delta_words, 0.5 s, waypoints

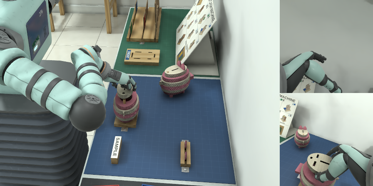R -65 733 983, 13 90 41, 95 0 -31, 36, tips 13 6 104, 13 73 105, 6 37 57. L 55 360 1289, 22 44 -87, -97 17 -16, 81, tips 13 10 103, 18 -89 104, 3 -89 105. Base. Camera 877, -1 61 79, 100 2 0

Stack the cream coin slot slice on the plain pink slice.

R down 11 ccw 1 tipleft 1 close 15t500505500i500494500m500500501 L right 0 tipaway 0 B500500500
